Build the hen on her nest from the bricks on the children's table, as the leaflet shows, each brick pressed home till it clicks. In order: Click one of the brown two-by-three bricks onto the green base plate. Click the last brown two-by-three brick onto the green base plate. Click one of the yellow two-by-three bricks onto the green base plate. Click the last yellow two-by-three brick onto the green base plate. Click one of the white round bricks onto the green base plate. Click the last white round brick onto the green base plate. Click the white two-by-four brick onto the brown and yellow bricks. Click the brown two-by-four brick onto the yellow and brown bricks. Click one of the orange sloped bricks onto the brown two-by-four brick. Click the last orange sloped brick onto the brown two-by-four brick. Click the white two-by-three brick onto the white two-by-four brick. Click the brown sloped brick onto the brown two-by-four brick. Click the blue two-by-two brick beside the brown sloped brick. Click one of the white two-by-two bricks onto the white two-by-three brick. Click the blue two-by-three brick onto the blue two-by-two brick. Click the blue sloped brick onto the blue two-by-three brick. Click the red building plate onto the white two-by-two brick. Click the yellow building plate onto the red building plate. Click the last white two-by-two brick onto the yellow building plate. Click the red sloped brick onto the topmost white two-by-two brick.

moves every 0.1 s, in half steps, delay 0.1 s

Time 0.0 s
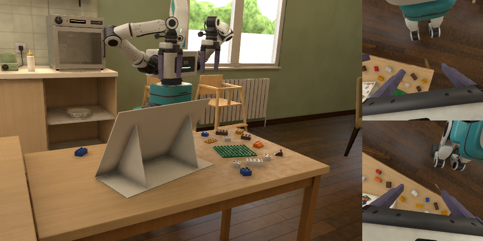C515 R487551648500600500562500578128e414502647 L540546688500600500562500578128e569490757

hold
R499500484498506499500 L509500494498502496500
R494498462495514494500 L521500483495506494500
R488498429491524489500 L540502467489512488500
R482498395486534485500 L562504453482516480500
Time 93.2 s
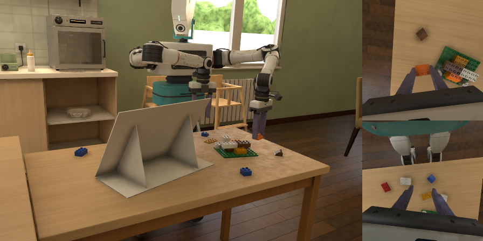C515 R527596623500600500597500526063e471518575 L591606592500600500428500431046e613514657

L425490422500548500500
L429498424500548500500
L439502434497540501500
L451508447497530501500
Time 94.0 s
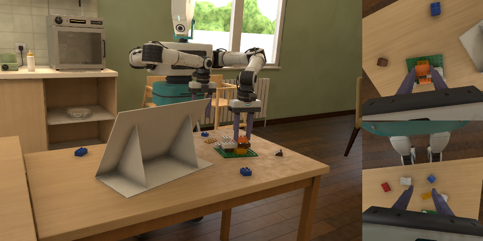C515 R527596623500600500597500526063e471518575 L569606569500600500404500474046e593521638

hold
L500500500
L500500500500502500500
L501504498
L501510496
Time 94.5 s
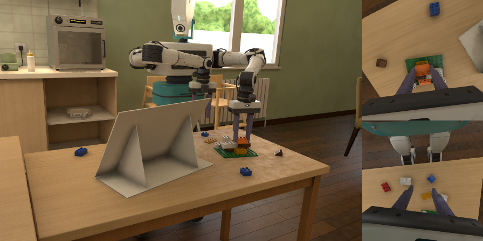C515 R527596623500600500597500526063e470518575 L569606569500600500403500475046e593521638

L499516497
L500520500
L499520502
L499518502
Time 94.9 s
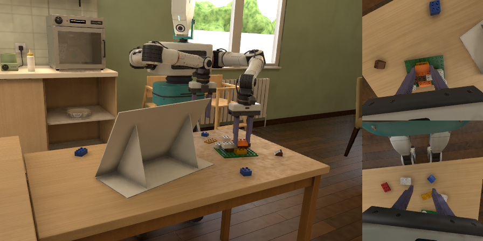C515 R527596623500600500597500526063e470518575 L569610569500600500403500474046e592524637

L499514502
L500514500
L500522500
L500530500
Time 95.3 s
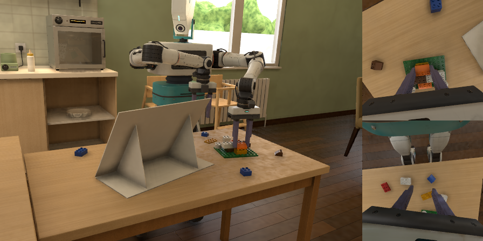C515 R527596623500600500597500526063e470518575 L569613569500600500403500474046e592525637

L500536500
L500536500
R502502497 L502538501
hold
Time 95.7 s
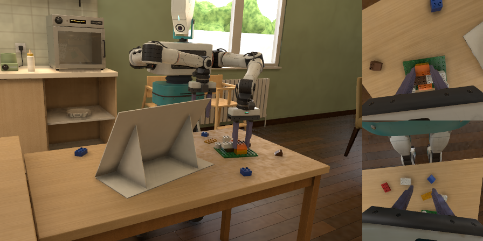C515 R527596624500600500597500526063e471518575 L569614569500600500403500474046e591526637

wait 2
L500520500
L500504500500500500516
L500500500
hold
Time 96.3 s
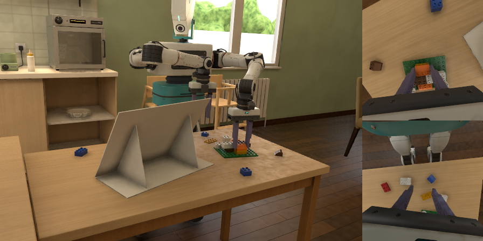C515 R528596623500600500597500526063e470518575 L569614569500600500403500474046e592526637

hold
R498500499500502500494 L500496500
R494504498500512500500 L502482501
R488508496500528500500 L509464504
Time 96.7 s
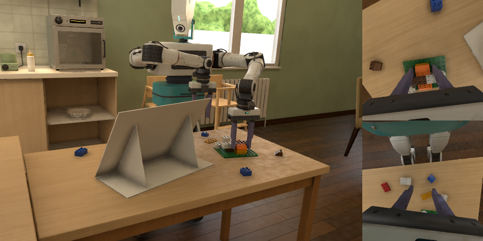C515 R527596623500600500597500524063e470518575 L569613569500600500403500474062e592525637

R477514494500548500500 L536452518
R470520491500564500500 L564450534
R467522492500574500500 L584462543
R465522491500576500500 L594476548502500501500
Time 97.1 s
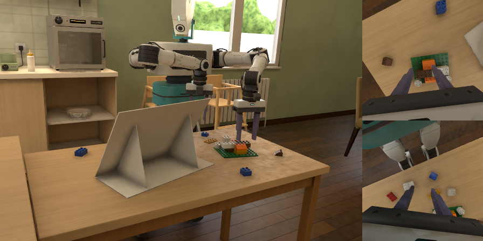C515 R522599621500600500599500484057e464520573 L579603574501600499403500474062e603518646

R464524489500576500500 L597482550e557482559
R466522489500576500500 L596484551e550480558
R466520489499574502500 L592482549e545490558
R468522490499572502500 L589484547e539496553
